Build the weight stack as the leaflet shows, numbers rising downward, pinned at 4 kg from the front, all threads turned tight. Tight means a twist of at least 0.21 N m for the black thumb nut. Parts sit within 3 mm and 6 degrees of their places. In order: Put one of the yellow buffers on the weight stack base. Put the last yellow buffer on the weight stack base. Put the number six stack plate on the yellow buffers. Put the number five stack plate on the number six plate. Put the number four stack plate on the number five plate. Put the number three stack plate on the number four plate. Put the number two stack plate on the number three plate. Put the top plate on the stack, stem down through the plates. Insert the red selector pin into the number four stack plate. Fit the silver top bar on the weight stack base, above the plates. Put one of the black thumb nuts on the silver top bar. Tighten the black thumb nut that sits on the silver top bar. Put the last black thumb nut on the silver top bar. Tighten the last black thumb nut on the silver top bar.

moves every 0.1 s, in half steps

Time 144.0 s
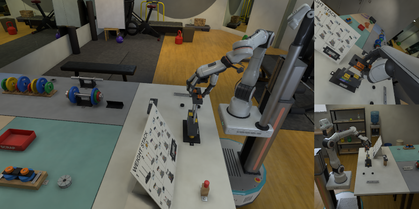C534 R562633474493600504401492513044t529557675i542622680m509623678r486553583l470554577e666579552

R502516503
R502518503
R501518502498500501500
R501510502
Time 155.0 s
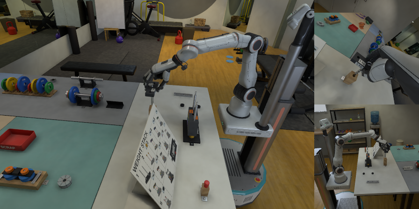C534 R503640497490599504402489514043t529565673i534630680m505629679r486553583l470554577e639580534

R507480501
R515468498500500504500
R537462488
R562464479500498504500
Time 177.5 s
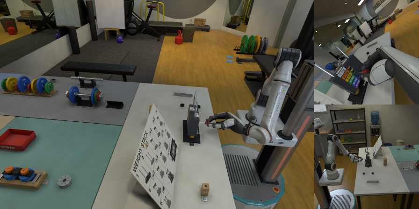C534 R581682471405529509509500600009t520550676i533577678m508584677r485561579l469560572e669586488

R498498501
hold
hold
R490500503
R478500506
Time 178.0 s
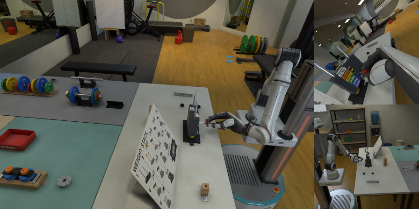C534 R581682471405529509509500600009t520550676i533577678m508584677r485561579l469560572e668586488

R469498506
R466498505
R465500506
R466498505
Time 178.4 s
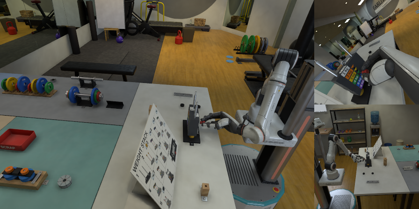C534 R574682472405529509509500600009t520550676i533577678m508584677r485561579l469560572e665587487

R475498505
R484498504
R492498502
hold
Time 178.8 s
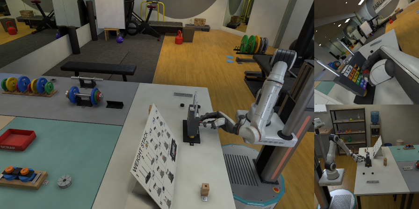C534 R569682473405529509509500600009t520550676i533577677m508584677r485561579l469560572e663587487

hold
Rt501517495i498491497m501491496
Rt500506498i499497499m500497499
Rt500499500i500501500m500501500
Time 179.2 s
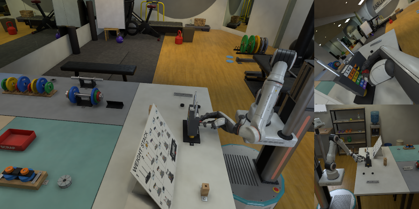C534 R569682473405529509509500600010t520549676i533577678m508585677r485561579l469560572e664587487

Rt500499500i500501500
Rt500499500i500502500m500501500
Rt500498500i500503500m500502500
Rt501495500i500508500m500506500r500499502l500499502
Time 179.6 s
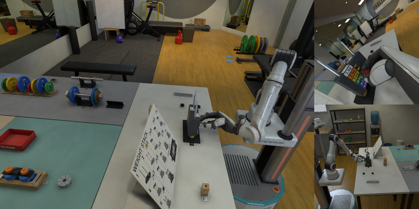C534 R569681473405529509509500600014t520547677i533578678m508587678r485561579l469560572e663587487

Rt501489500i501520501m500513500r500500505
Rt501490500i501520500m501511500r500497508l501497507
Ri500520499m501505500r500499504l501499504
Ri500513499m501499500r501496506l501498507
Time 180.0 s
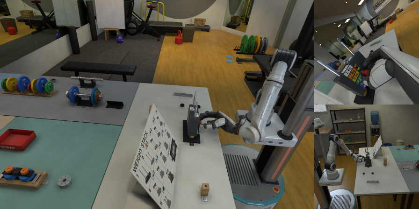C534 R569681473405529509509500600042t521536677i534600677m509599678r485559587l469557578e663587487

Rr500498507l501499506
Ri500497501r500499506
R509498500i500493501
R520498498i500492501l501500501
